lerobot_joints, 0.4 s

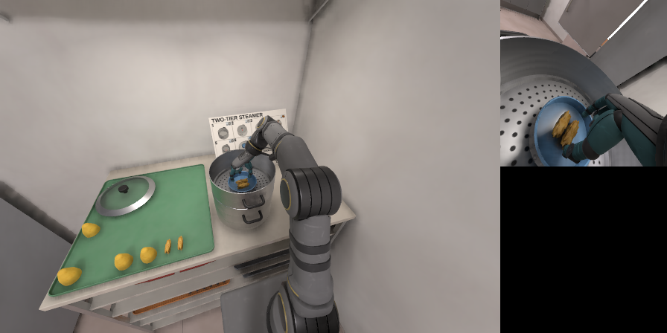R joints 10 21 2 81 36 86 -105, 477 42 167, 0 0 -100, -2 100 0, 36, tips 13 6 104, 13 72 106, 6 36 62. Torso joints 436. Base. Camera 21 135 618, 73 -21 -65, -27 -96 0
{"j1.pos": 9.5, "j2.pos": 21.2, "j3.pos": 1.5, "j4.pos": 81.3, "j5.pos": 35.8, "j6.pos": 85.5, "j7.pos": -104.5, "grip.pos": 44, "thumb_x.pos": 12.7, "thumb_y.pos": 6.2, "thumb_z.pos": 104.5, "index_x.pos": 12.9, "index_y.pos": 72.3, "index_z.pos": 105.5, "middle_x.pos": 5.6, "middle_y.pos": 36.5, "middle_z.pos": 62.1, "t1.pos": 436.4, "forward.pos": 0.0, "left.pos": 0.0, "turn_left.pos": 0.0}

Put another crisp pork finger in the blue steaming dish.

{"j1.pos": 4.3, "j2.pos": 15.0, "j3.pos": 2.3, "j4.pos": 76.0, "j5.pos": 36.1, "j6.pos": 84.4, "j7.pos": -81.7, "grip.pos": 47, "thumb_x.pos": 12.7, "thumb_y.pos": 4.2, "thumb_z.pos": 104.5, "index_x.pos": 13.0, "index_y.pos": 73.9, "index_z.pos": 105.5, "middle_x.pos": 5.6, "middle_y.pos": 36.5, "middle_z.pos": 62.2, "t1.pos": 436.3, "forward.pos": 0.0, "left.pos": -0.1, "turn_left.pos": 0.0}
